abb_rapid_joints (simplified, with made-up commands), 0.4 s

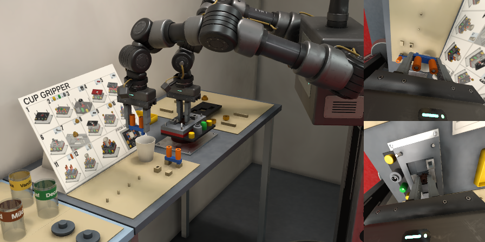R joints 109 -1 -115 85 -67 22 114, 535 -20 83, -1 0 -100, 88 -47 0, 16. L joints 115 9 -133 59 -68 40 21, 662 219 150, 0 0 -100, 88 -47 0, 55. Torso joints 665. Base. Camera 455 1579 728, 5 -92 -38, -100 -5 0
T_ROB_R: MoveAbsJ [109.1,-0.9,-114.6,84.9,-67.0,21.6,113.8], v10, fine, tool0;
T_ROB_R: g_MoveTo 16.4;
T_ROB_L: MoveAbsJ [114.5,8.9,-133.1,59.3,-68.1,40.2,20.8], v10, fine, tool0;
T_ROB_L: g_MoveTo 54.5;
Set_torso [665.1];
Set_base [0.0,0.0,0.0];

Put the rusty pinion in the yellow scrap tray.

T_ROB_R: MoveAbsJ [111.5,-1.1,-115.2,85.4,-66.3,23.8,114.3], v30, fine, tool0;
T_ROB_R: g_MoveTo 10.1;
T_ROB_L: MoveAbsJ [114.6,9.0,-133.0,59.6,-68.1,40.1,20.9], v10, fine, tool0;
T_ROB_L: g_MoveTo 48.6;
